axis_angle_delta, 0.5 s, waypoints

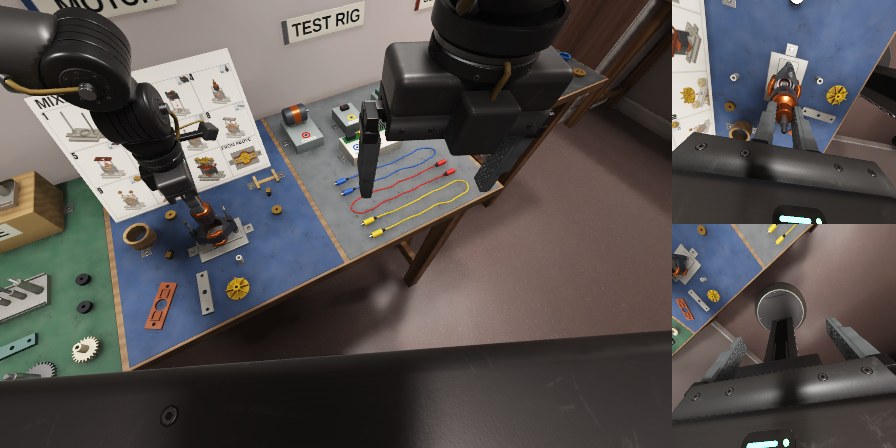R 298 -107 404, 0 0 -100, 0 -100 0, 110. L 476 254 158, 0 0 -100, -91 -41 0, 21. Base. Camera 119 -4 623, 52 -4 -85, -7 -100 0

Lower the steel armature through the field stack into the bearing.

right position: 0.0 0.0 0.0
left position: -0.1 -0.1 -3.6; gripper: 1.3
base: 0.0 0.0 0.0
